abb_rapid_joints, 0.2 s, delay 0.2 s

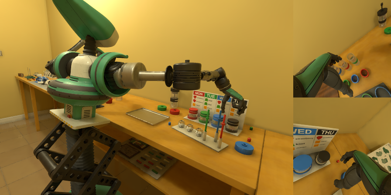R joints 127 80 -121 85 -120 73 -111, 520 -597 150, 0 -1 -100, 50 -86 1, 63, tips 15 7 124, 24 86 125, 7 85 125, -10 40 66, -21 39 60. L joints -5 82 57 123 90 -99 26, 378 382 340, 0 0 -100, -100 0 0, 96, tips 15 12 123, 21 -106 124, 4 -106 125, -13 -107 122, -28 -104 102. Torso joints 233. Base. Camera -369 -735 408, 75 62 -25, 65 -76 5
T_ROB_R: MoveAbsJ [126.5,79.7,-120.6,84.7,-119.6,72.6,-110.7], vmax, fine, tool0;
T_ROB_R: g_MoveTo 63.3;
T_ROB_R: Set_thumb [14.7,7.4,124.4];
T_ROB_R: Set_index [23.9,86.0,125.4];
T_ROB_R: Set_middle [6.7,85.5,124.8];
T_ROB_R: Set_ring [-9.8,40.4,66.1];
T_ROB_R: Set_little [-21.1,38.7,59.8];
T_ROB_L: MoveAbsJ [-4.9,82.2,57.5,122.6,89.8,-98.9,26.3], vmax, fine, tool0;
T_ROB_L: g_MoveTo 96.0;
T_ROB_L: Set_thumb [15.0,12.0,123.1];
T_ROB_L: Set_index [21.1,-105.7,124.2];
T_ROB_L: Set_middle [4.0,-106.2,125.3];
T_ROB_L: Set_ring [-12.5,-106.9,121.5];
T_ROB_L: Set_little [-28.2,-104.4,102.2];
Set_torso [232.6];
Set_base [0.0,0.0,0.0];

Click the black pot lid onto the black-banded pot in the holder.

Stop;
